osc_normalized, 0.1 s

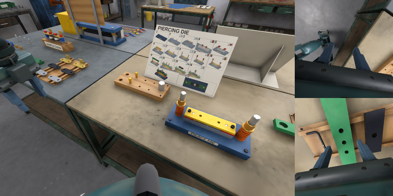R 373 -653 63, 0 0 -100, -87 49 0, 66. L 390 330 213, -1 0 -100, 96 -27 -1, 51. Base. Head 0 43. Camera 112 0 479, 73 0 -68, 0 -100 0

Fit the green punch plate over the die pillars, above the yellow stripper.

[-0.007, -0.007, -0.063, 0.000, 0.000, 0.000, -0.20, 0.000, 0.000, 0.000, 0.000, 0.000, 0.000, 0.08, 0.000, 0.000, 0.000, 0.000, 0.000]
